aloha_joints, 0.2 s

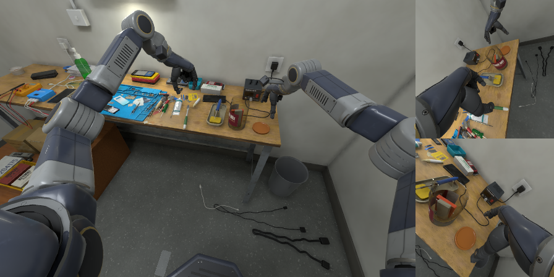R joints 14 94 -91 39 86 -56 12, 739 -111 128, 0 0 -100, 96 26 0, 96, tips 15 -13 123, 23 104 125, 6 106 125, -10 40 66, -21 39 60. L joints 33 91 -55 49 88 -86 -35, 647 224 227, 0 0 -100, -65 76 0, 30, tips 15 -16 124, 15 -78 126, 7 -44 74, -10 -40 66, -21 -39 60. Torso joints 444. Camera 113 18 546, 67 15 -73, 22 -98 0
[0.577, 1.582, -0.959, 0.856, 1.542, -1.500, -0.607, 0.32, 0.015, -0.016, 0.124, 0.015, -0.078, 0.126, 0.007, -0.044, 0.074, -0.010, -0.040, 0.066, -0.021, -0.039, 0.060, 0.241, 1.640, -1.590, 0.678, 1.501, -0.970, 0.207, 1.00, 0.015, -0.013, 0.123, 0.023, 0.104, 0.125, 0.006, 0.106, 0.125, -0.010, 0.040, 0.066, -0.021, 0.039, 0.060, 0.444]

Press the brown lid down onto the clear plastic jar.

[0.577, 1.582, -0.958, 0.857, 1.542, -1.500, -0.607, 0.31, 0.015, -0.015, 0.124, 0.015, -0.078, 0.125, 0.007, -0.044, 0.074, -0.010, -0.040, 0.066, -0.021, -0.039, 0.060, 0.243, 1.556, -1.606, 0.690, 1.440, -0.898, 0.242, 1.00, 0.015, -0.013, 0.123, 0.023, 0.106, 0.125, 0.006, 0.107, 0.125, -0.010, 0.040, 0.065, -0.021, 0.039, 0.060, 0.444]
